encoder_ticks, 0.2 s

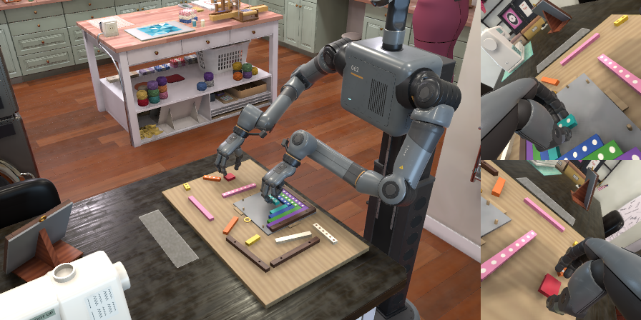R joints -11 57 -21 120 22 -49 38, 482 -311 58, 3 0 -100, 99 9 3, 41, tips 16 19 124, 26 76 125, 6 76 125, -13 40 66. L joints 25 14 -72 103 -11 -91 84, 438 -75 59, 4 0 -100, -99 -9 -4, 13, tips 16 -32 123, 25 -61 124, 6 -62 124, -14 -43 56. Torso joints 844. Base. Camera 1130 1016 997, -40 -76 -52, -88 48 -2
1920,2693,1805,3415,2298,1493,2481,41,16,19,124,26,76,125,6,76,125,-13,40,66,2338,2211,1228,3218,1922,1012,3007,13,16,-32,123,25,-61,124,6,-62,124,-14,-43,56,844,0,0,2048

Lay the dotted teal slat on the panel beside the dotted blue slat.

1921,2693,1804,3415,2297,1493,2480,41,17,19,124,26,75,125,6,75,125,-13,40,66,2337,2209,1230,3218,1925,1008,3007,0,17,-42,121,25,-56,123,6,-57,123,-13,-42,56,844,0,0,2048
